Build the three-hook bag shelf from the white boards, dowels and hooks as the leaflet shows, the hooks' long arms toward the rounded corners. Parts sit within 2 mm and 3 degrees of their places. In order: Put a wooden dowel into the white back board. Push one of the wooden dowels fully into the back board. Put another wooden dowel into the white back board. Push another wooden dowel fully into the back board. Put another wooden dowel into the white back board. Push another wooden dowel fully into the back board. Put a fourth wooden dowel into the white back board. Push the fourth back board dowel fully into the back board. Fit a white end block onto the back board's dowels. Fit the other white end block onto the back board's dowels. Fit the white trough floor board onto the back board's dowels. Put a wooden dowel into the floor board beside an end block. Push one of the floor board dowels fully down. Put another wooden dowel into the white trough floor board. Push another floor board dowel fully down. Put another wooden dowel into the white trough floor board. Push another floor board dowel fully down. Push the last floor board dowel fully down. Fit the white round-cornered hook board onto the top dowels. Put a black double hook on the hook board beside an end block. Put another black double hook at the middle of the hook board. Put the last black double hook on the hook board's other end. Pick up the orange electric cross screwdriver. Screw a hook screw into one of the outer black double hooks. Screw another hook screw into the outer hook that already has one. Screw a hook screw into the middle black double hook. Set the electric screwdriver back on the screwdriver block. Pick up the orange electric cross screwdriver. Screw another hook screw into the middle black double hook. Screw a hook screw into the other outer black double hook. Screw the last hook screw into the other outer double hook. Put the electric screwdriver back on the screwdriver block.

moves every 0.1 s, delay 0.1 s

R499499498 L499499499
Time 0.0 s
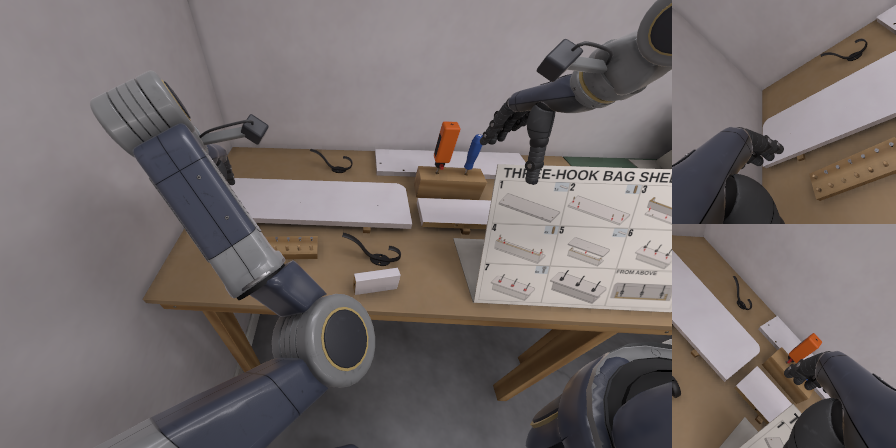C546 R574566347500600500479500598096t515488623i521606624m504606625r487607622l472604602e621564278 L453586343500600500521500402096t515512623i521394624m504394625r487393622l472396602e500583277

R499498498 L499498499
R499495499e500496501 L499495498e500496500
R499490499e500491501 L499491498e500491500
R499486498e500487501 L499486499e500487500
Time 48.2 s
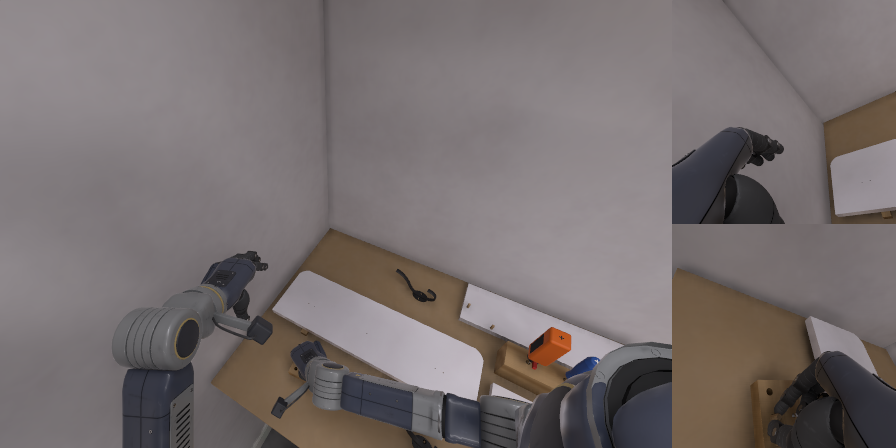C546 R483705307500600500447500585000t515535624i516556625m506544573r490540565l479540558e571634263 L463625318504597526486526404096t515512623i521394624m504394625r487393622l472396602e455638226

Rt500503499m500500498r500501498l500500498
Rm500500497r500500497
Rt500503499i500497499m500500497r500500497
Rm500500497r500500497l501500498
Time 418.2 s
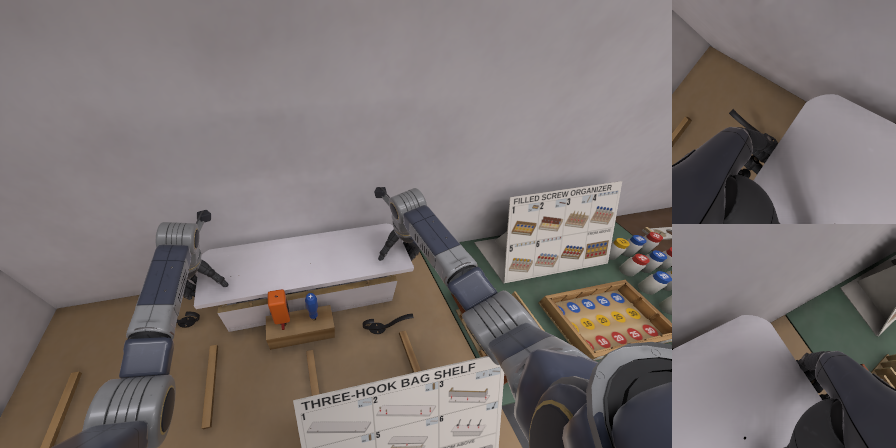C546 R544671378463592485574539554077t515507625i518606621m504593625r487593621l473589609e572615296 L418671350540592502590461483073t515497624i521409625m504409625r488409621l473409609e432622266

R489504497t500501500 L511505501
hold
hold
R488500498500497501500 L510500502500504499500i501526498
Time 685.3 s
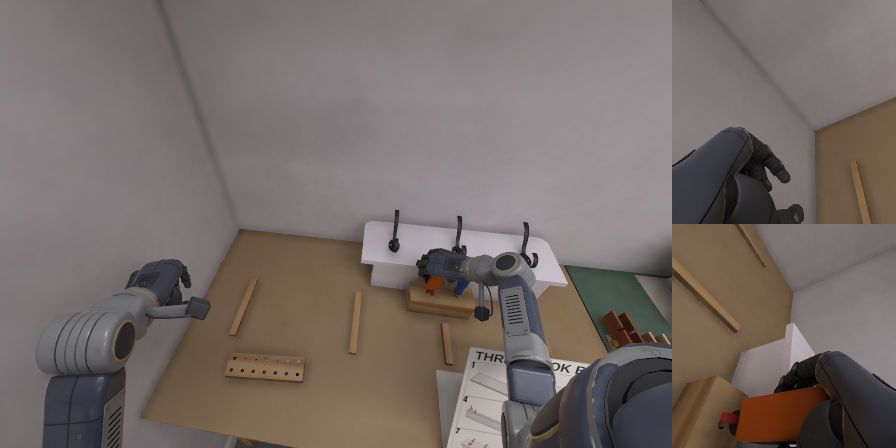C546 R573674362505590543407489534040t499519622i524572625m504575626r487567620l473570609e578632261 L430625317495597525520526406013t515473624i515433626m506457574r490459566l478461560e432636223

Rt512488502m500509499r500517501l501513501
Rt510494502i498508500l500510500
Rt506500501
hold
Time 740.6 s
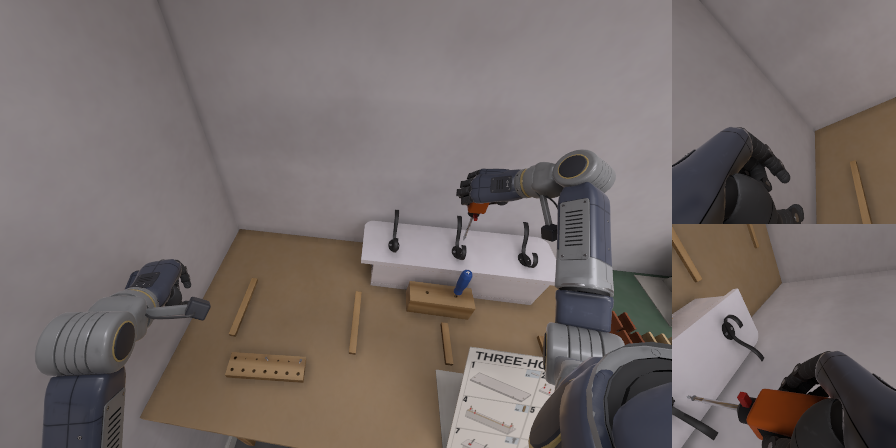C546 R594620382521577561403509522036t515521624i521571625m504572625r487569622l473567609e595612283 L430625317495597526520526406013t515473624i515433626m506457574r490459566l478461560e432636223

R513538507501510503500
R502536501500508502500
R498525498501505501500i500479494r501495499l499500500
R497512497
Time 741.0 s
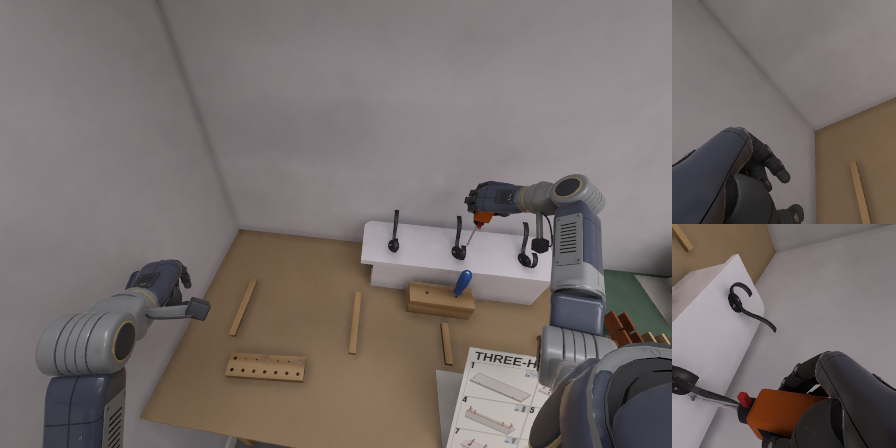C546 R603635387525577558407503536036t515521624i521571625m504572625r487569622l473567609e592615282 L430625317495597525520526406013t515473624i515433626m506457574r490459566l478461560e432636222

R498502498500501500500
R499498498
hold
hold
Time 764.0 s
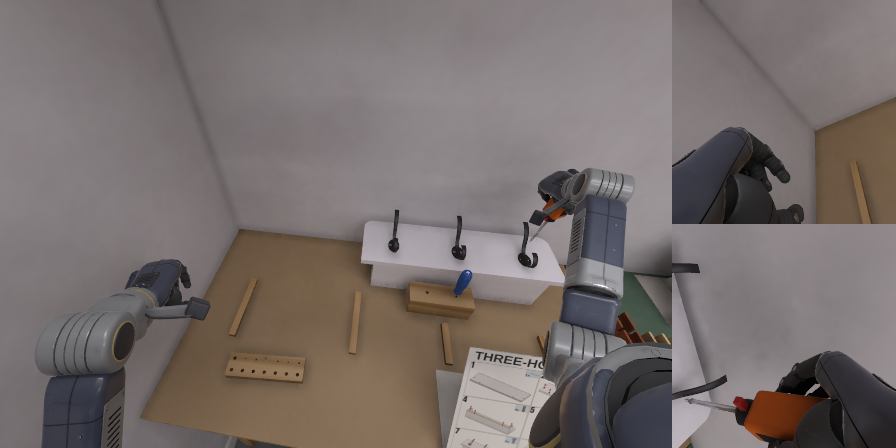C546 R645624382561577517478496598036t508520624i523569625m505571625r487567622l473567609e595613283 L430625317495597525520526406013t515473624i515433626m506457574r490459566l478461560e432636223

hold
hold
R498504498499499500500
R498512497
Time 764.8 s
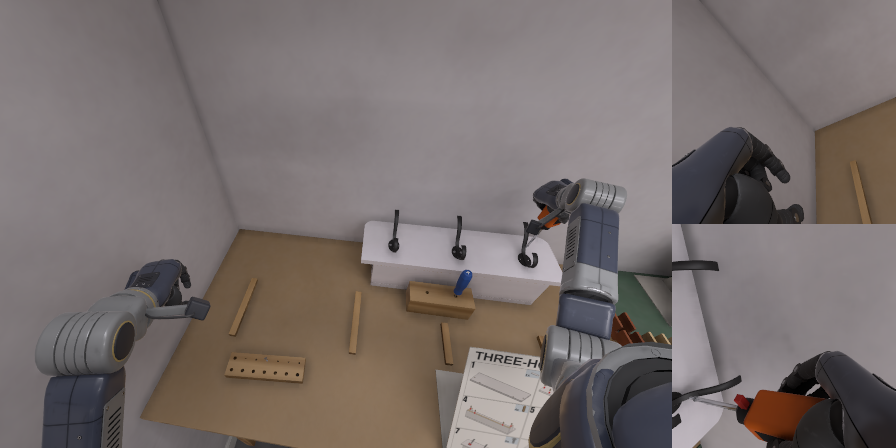C546 R645632382561577516475499597036t509520624i521570625m505571625r487567622l473567609e594615281 L430625317495597525520526406013t515473624i515433626m506457574r490459566l478461560e432636223

R499506498
R498501498
R498498498
hold
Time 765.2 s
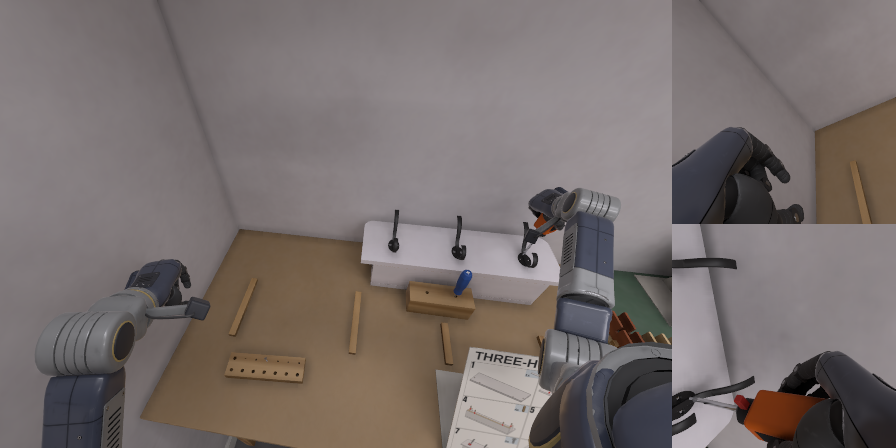C546 R645637381561578516473501596036t509519624i521570625m505571625r487566622l473567609e593615280 L430625317495597525520526406013t515473624i515433626m506457574r490459566l478461560e432636223

hold
hold
R498500498498500501500
R497503498496500502500
R497504498497500501500t505539487r500497499
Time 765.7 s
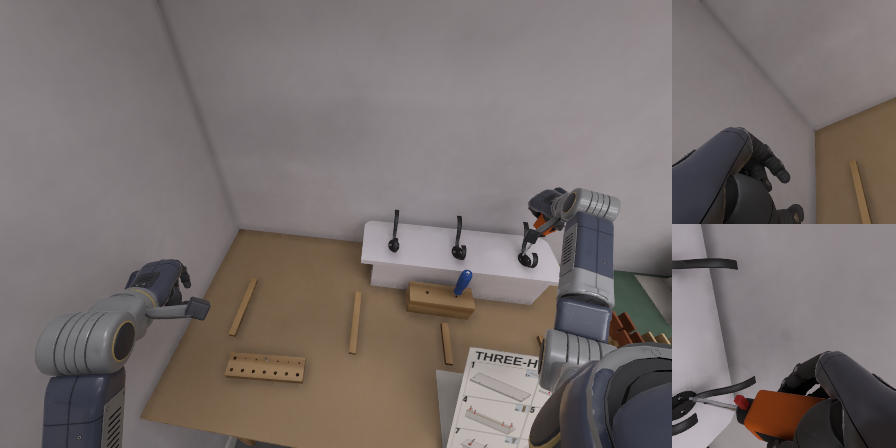C546 R645638381560578515473502596036t509519624i521570625m505571625r487566622l473567609e594615281 L430625317495597525520526406013t515473624i515433626m506457574r490459566l478461560e432636223

R498502498
R499501498
R499499498500500500500
hold
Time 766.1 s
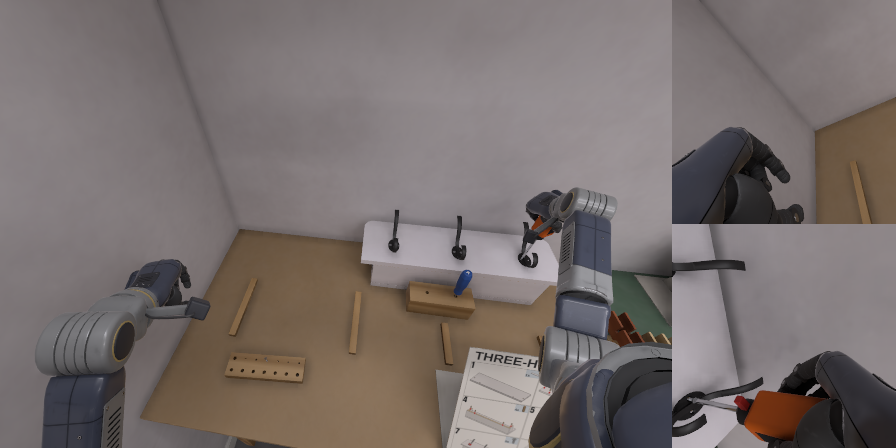C546 R645640381559579513473504596036t508520624i521570625m505571625r487567622l473567609e594615281 L430625317495597525520526406013t515473624i515433626m506457574r490459566l478461560e432636223

hold
R499498499
R500499500
R500499500
R499499500
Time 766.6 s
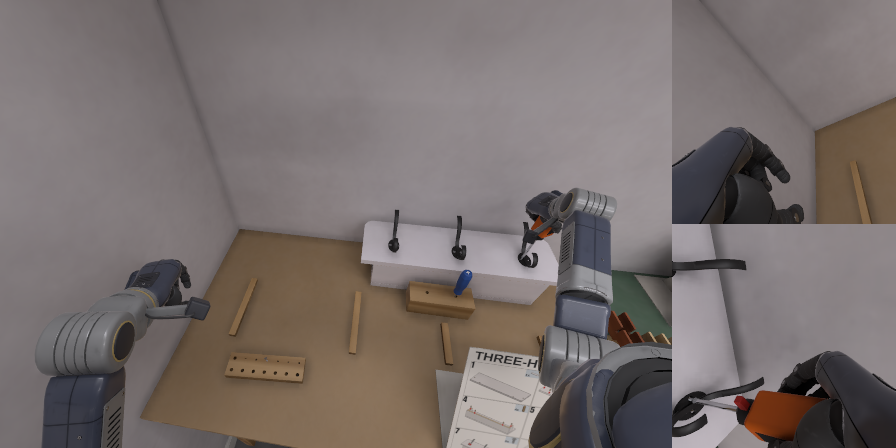C546 R645640381559579513473505596036t508520624i521570625m505571625r487567622l473567609e594614282 L430625317495597526520526406013t515473624i515433626m506457574r490459566l478461560e432636223

R498499499
R498500498
hold
Rt505538487
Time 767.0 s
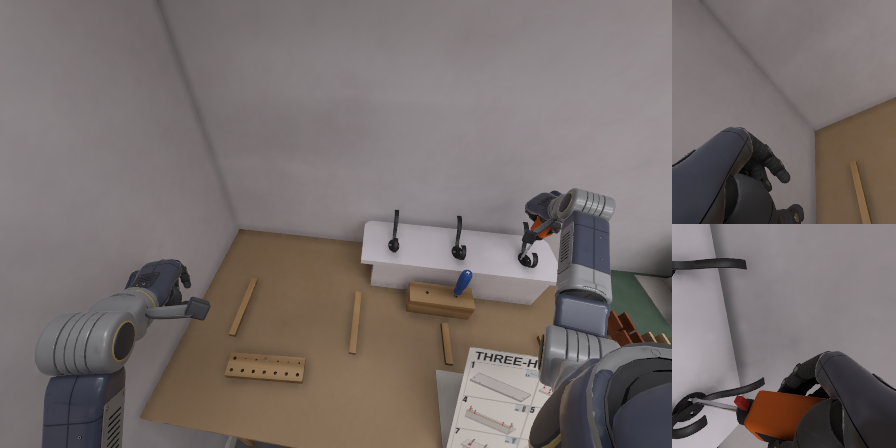C546 R645641382559579513473504596036t508520624i521570625m505571625r487567622l473567609e593614282 L430625317495597525520526406013t515473624i515433626m506457574r490459566l478461560e432636223

hold
hold
R499502499
R499505499
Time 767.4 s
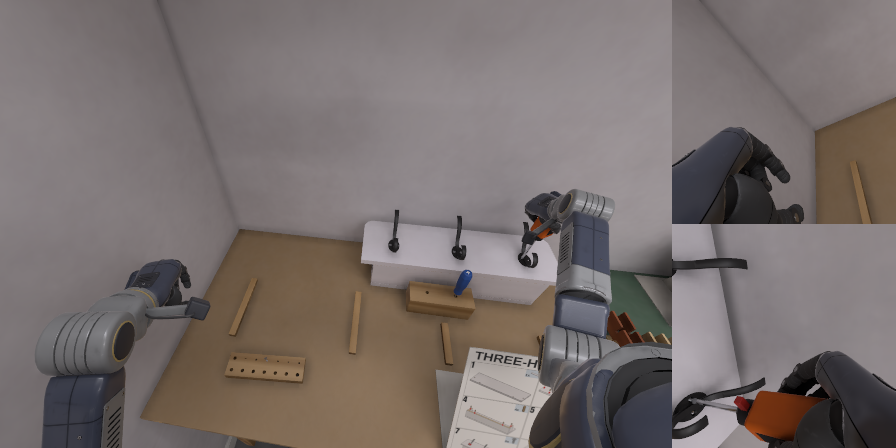C546 R645641382559579513473505596036t508520624i521570625m505571625r487567622l473567609e593614282 L430625317495597525520526406013t515473624i515433626m506457574r490459566l478461560e432636223

R499504498
hold
R500504498
hold
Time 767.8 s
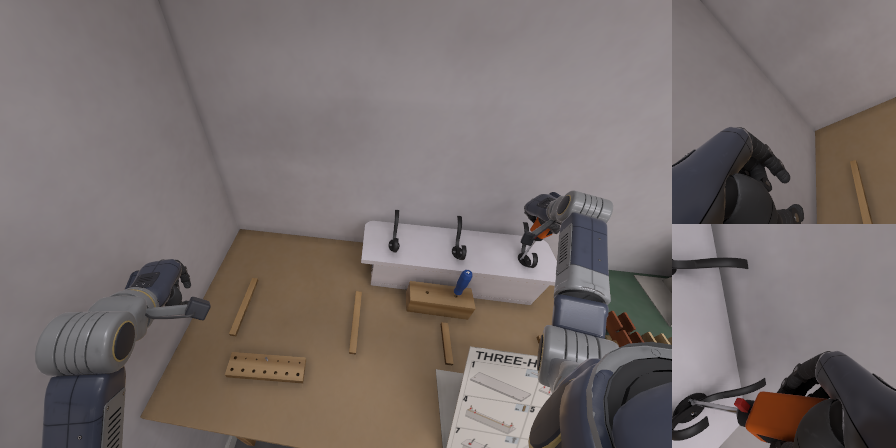C546 R645642382560579514473504596036t506520623i521569625m505571625r487567622l473567609e594615282 L430625317495597526520526406013t515473624i515433626m506457574r490459566l478461560e432636223

hold
hold
hold
R499500497
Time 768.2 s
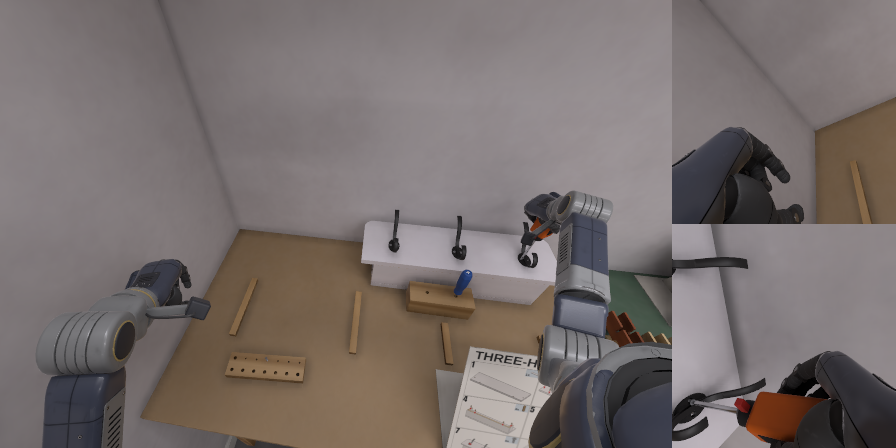C546 R645642382560579514473504596036t506520623i521569624m505571625r487567622l473567609e594615282 L430625317495597526520526406013t515473624i515433626m506457574r490459566l478461560e432636223

R499496497
R500496498t509538487r501496499
hold
R499496498
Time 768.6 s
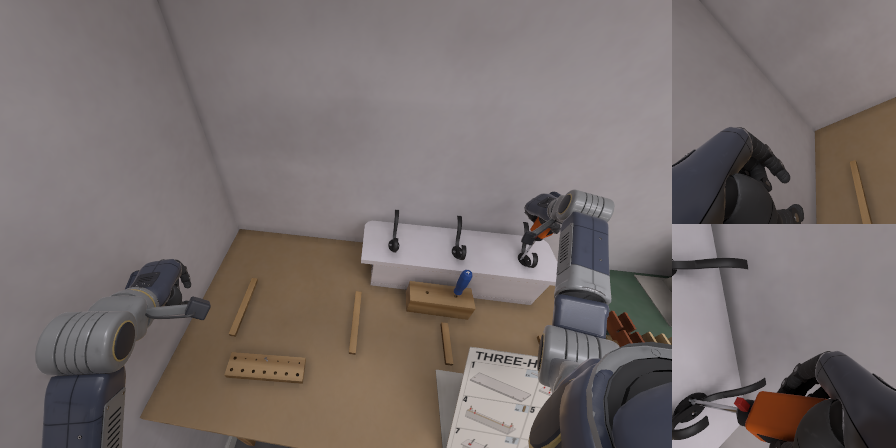C546 R645642382559579513473504596036t507520624i521569625m505571625r487567622l473567609e593614282 L430625317495597525520526406013t515473624i515433626m506457574r490459566l478461560e432636223

hold
hold
hold
hold
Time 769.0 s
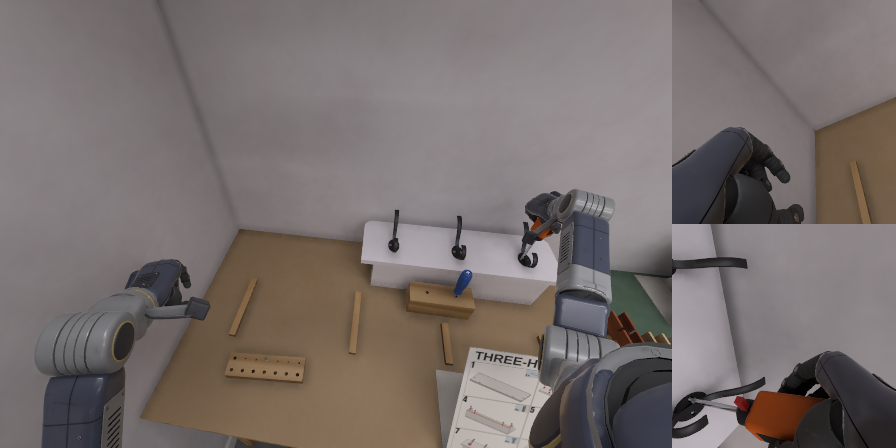C546 R645641382559579513473504596036t508519624i521569625m505571625r487567622l473567609e594614282 L430625317495597526520526406013t515473624i515433626m506457574r490459566l478461560e432636223

R498498500
hold
hold
hold
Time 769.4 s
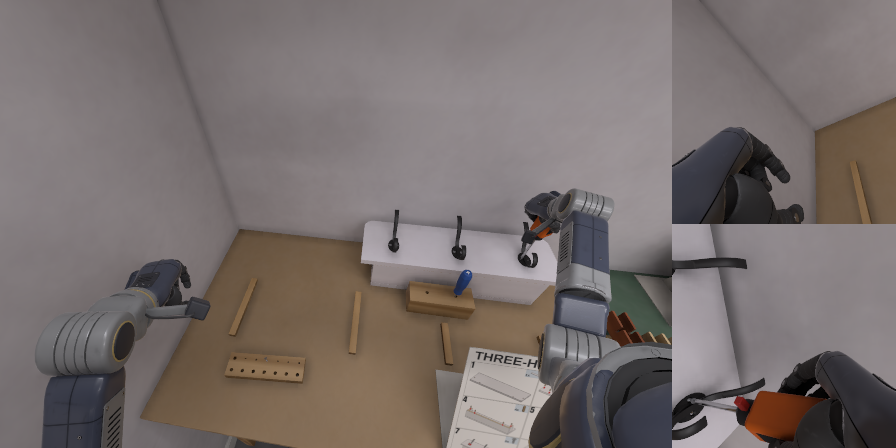C546 R645641382559579513473505596036t508519624i521569625m505571625r487567622l473567609e593614282 L430625317495597525520526406013t515473624i515433626m506457574r490459566l478461560e432636223

R499502499
R499506499
hold
R499504498
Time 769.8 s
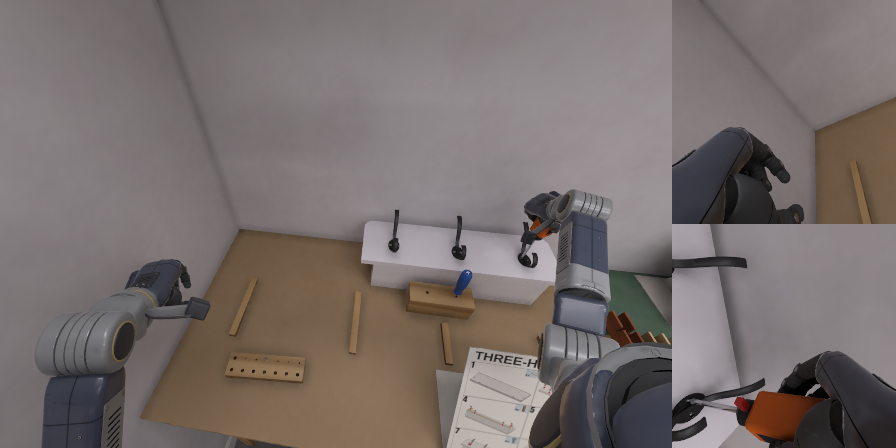C546 R645642383560579513473504596036t507520624i521569624m505571625r487567622l473567609e594614283 L430625317495597526520526406013t515473624i515433626m506457574r490459566l478461560e432636223

hold
hold
hold
hold
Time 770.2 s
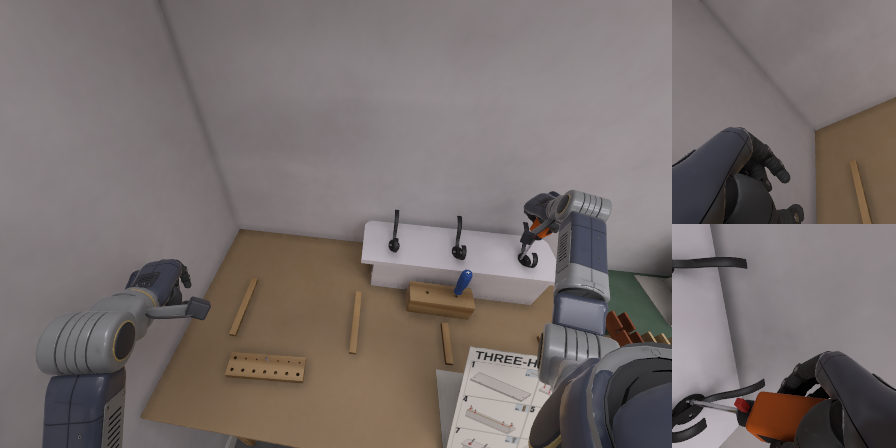C546 R645642383560579514473504596036t506520623i521569624m505571625r487567622l473567609e594614283 L430625317495597526520526406013t515473624i515433626m506457574r490459566l478461560e432636223

hold
R499511498
R499517498
R499518496
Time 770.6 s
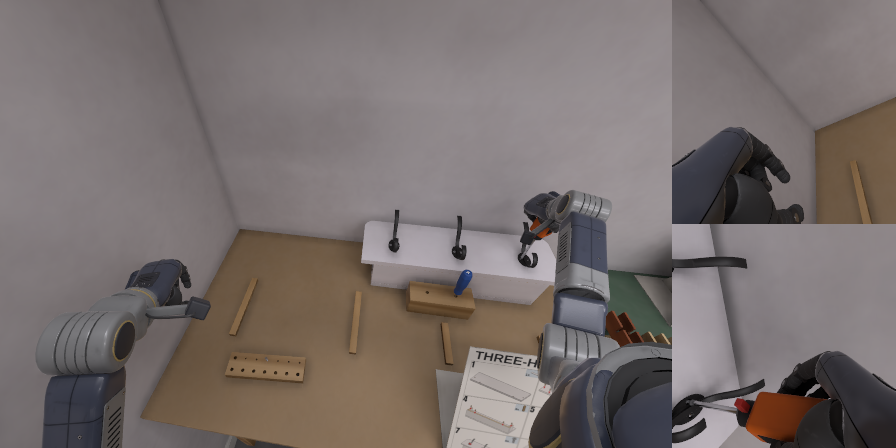C546 R646642384560579514473503596035t505519623i521569624m505571624r487567622l473567609e594614283 L430625317495597526520526406013t515473624i515433626m506457574r490459566l478461560e432636223

R500518496t513539488i500479493
R501519496t514540487i500483496m500490498r501494498
hold
hold
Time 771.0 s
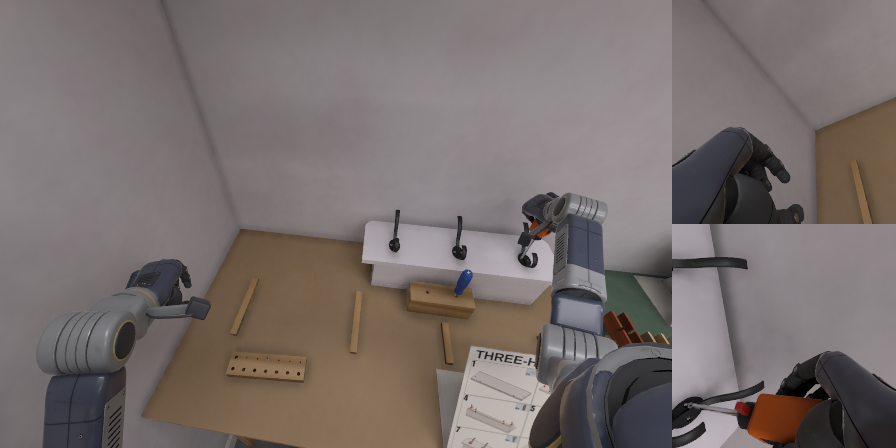C546 R646643385561578515472502596035t503519623i521568624m505571624r487567622l473567609e594615284 L430625318495597526520526406013t515473624i515433626m506457574r490459566l478461560e433636224

R501519495
hold
R501519495
hold
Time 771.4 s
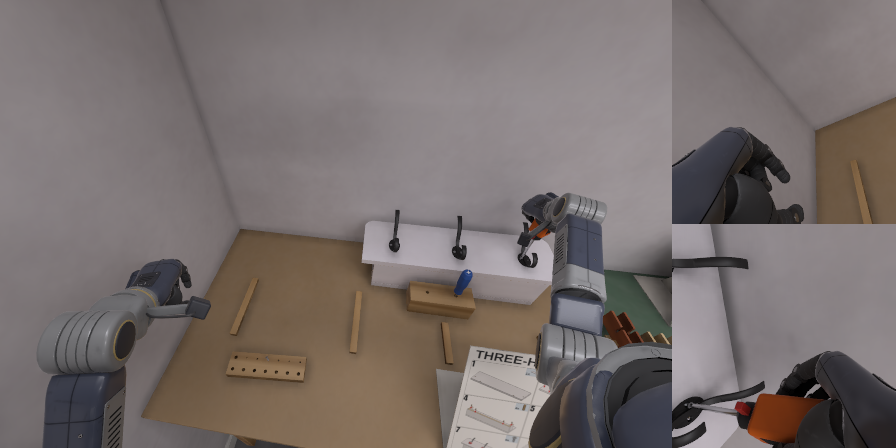C546 R646643385561578515472503596035t503519623i521568624m504571624r487567622l473567609e594615284 L430625318495597526520526406013t515473624i515433626m506457574r490459566l478461560e433636224

R502519495
hold
R502519495
hold
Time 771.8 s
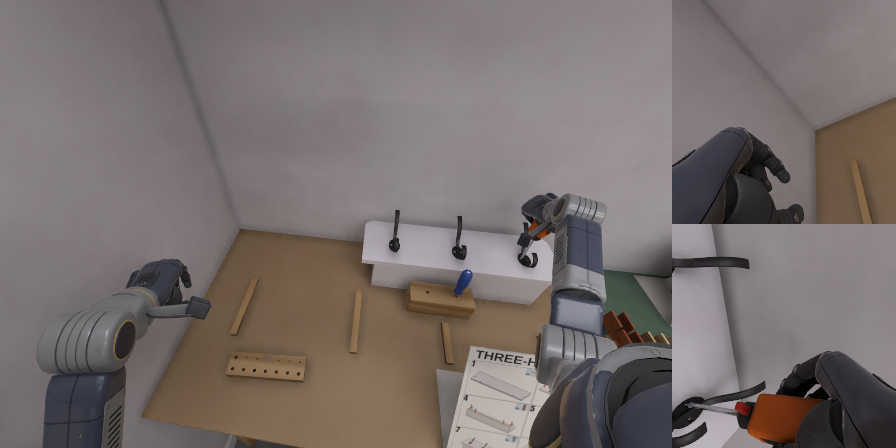C546 R646643385561578515472503596035t503519623i521568624m504571624r487567622l473567609e594615284 L430625318495597526520526406013t515473624i515433626m506457574r490459566l478461560e433636224

R501519495
hold
hold
R502519495
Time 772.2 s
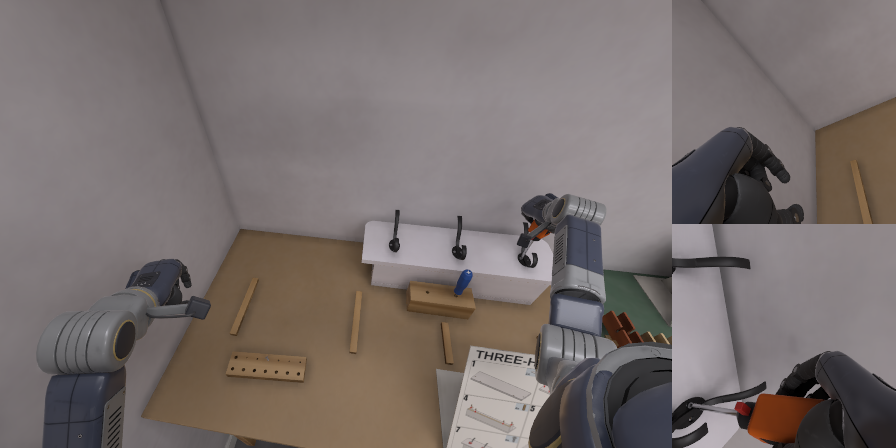C546 R646644385561578516472503596035t503519623i521568624m504571624r487567622l473567609e594615284 L430625318495597526520526406013t515473624i515433626m506457574r490459566l478461560e433636224

hold
hold
R502519495
hold
